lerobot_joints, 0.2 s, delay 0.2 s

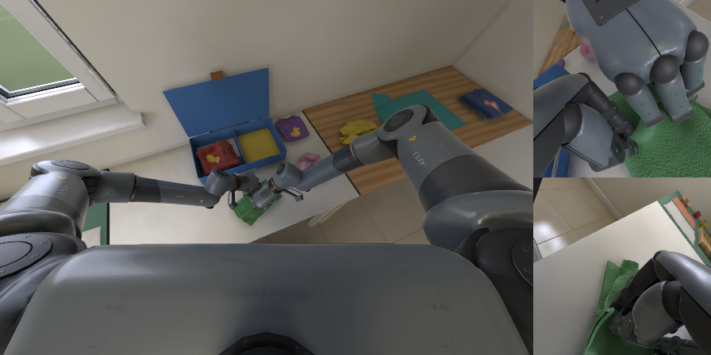R joints 69 30 -128 85 -7 17 43, 354 17 34, 9 8 -99, -54 84 2, 3, tips 15 33 124, 24 52 125, 6 51 125, -13 48 121. L joints 45 50 -103 95 -8 -12 71, 416 60 34, -2 -4 -100, -53 85 -2, 4, tips 18 -31 124, 24 -50 125, 6 -52 125, -13 -47 121. Torso joints 820. Base. Head 0 63. Camera 114 0 774, 45 0 -89, 0 -100 0
{"right_j1.pos": 69.4, "right_j2.pos": 29.7, "right_j3.pos": -128.0, "right_j4.pos": 84.5, "right_j5.pos": -7.3, "right_j6.pos": 17.2, "right_j7.pos": 42.9, "right_grip.pos": 3, "right_thumb_x.pos": 15.4, "right_thumb_y.pos": 32.5, "right_thumb_z.pos": 123.7, "right_index_x.pos": 23.9, "right_index_y.pos": 52.3, "right_index_z.pos": 125.1, "right_middle_x.pos": 5.6, "right_middle_y.pos": 51.4, "right_middle_z.pos": 125.2, "right_ring_x.pos": -12.7, "right_ring_y.pos": 48.4, "right_ring_z.pos": 121.0, "left_j1.pos": 44.9, "left_j2.pos": 50.1, "left_j3.pos": -103.3, "left_j4.pos": 94.6, "left_j5.pos": -8.1, "left_j6.pos": -11.7, "left_j7.pos": 71.1, "left_grip.pos": 4, "left_thumb_x.pos": 18.3, "left_thumb_y.pos": -30.8, "left_thumb_z.pos": 123.7, "left_index_x.pos": 23.7, "left_index_y.pos": -49.9, "left_index_z.pos": 124.8, "left_middle_x.pos": 5.6, "left_middle_y.pos": -52.5, "left_middle_z.pos": 125.2, "left_ring_x.pos": -12.6, "left_ring_y.pos": -47.3, "left_ring_z.pos": 120.5, "t1.pos": 819.6, "forward.pos": 0.0, "left.pos": 0.0, "turn_left.pos": 0.0, "pan.pos": -0.1, "tilt.pos": 63.0}

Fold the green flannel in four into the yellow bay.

{"right_j1.pos": 77.5, "right_j2.pos": 32.3, "right_j3.pos": -130.4, "right_j4.pos": 93.8, "right_j5.pos": -8.0, "right_j6.pos": 13.1, "right_j7.pos": 47.9, "right_grip.pos": 0, "right_thumb_x.pos": 20.4, "right_thumb_y.pos": 66.4, "right_thumb_z.pos": 108.7, "right_index_x.pos": 22.0, "right_index_y.pos": 33.4, "right_index_z.pos": 116.0, "right_middle_x.pos": 5.6, "right_middle_y.pos": 39.8, "right_middle_z.pos": 119.1, "right_ring_x.pos": -12.8, "right_ring_y.pos": 44.1, "right_ring_z.pos": 118.9, "left_j1.pos": 55.0, "left_j2.pos": 54.0, "left_j3.pos": -110.2, "left_j4.pos": 103.3, "left_j5.pos": -2.9, "left_j6.pos": -15.2, "left_j7.pos": 72.7, "left_grip.pos": 0, "left_thumb_x.pos": 21.3, "left_thumb_y.pos": -64.3, "left_thumb_z.pos": 109.7, "left_index_x.pos": 21.7, "left_index_y.pos": -29.6, "left_index_z.pos": 114.7, "left_middle_x.pos": 5.6, "left_middle_y.pos": -40.6, "left_middle_z.pos": 119.2, "left_ring_x.pos": -13.1, "left_ring_y.pos": -47.1, "left_ring_z.pos": 120.4, "t1.pos": 819.8, "forward.pos": 0.0, "left.pos": 0.0, "turn_left.pos": 0.0, "pan.pos": -0.1, "tilt.pos": 63.0}
